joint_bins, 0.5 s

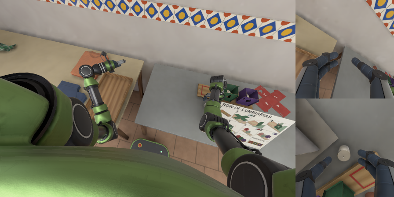R joints 9 31 55 -36 -103 -67, 595 -371 75, 0 0 -100, 58 81 0, 63, tips 0 -41 145, 12 40 147, -12 40 147. L joints 37 4 114 82 -84 76, 582 344 337, 82 -20 -54, 13 -85 51, 33, tips 0 26 145, 12 -24 146, -12 -24 146. Torso joints 723. Base. Camera 95 17 908, 43 12 -90, 27 -96 0

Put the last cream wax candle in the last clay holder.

128 132 107 130 142 138 129 128 128 128 128 128 128 128 128 128 128 128 128 128 128 128 66 128 128 128 128 128 128 128 128 128 128 128 128 128
